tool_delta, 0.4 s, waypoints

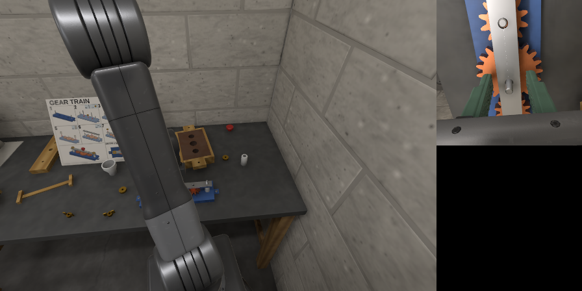R -162 639 451, 0 100 0, -10 0 99, 40. Base. Camera 705, 0 69 73, 100 0 0

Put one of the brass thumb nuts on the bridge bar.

R530503450499500484503 B500501500
